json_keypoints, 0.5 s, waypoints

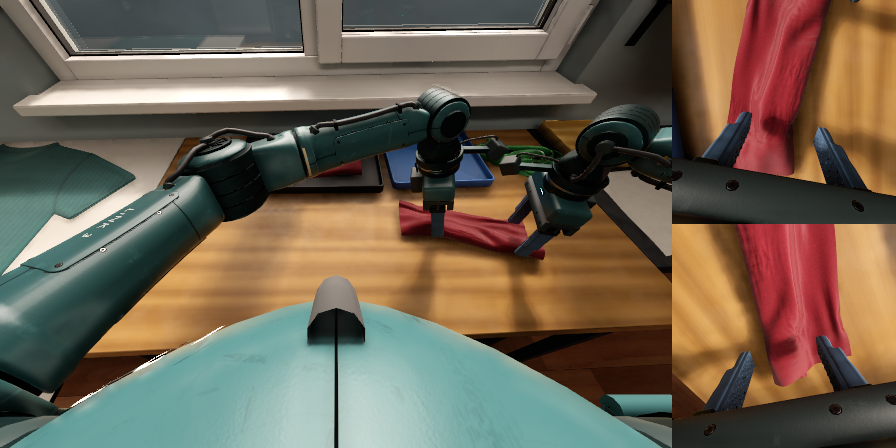R 388 -351 47, 0 0 -100, 97 -25 0, 68. L 428 -203 52, -7 -28 -96, -97 25 0, 68. Base. Head 0 52. Camera 105 0 432, 62 0 -78, 0 -100 0
{"right": {"points": [387.4, -351.1, 166.8, 345.2, -340.1, 46.7, 430.4, -362.5, 47.0]}, "left": {"points": [436.7, -169.6, 166.6, 385.3, -191.5, 51.6, 470.8, -213.9, 51.6]}, "base": [0.0, 0.0, 0.000], "head": [0.001, 0.899]}

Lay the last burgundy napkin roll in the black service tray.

{"right": {"points": [387.0, -351.0, 133.6, 344.7, -340.0, 13.5, 429.9, -362.4, 13.8]}, "left": {"points": [436.2, -170.0, 131.2, 385.0, -192.0, 16.1, 470.5, -214.3, 16.2]}, "head": [0.001, 0.898]}
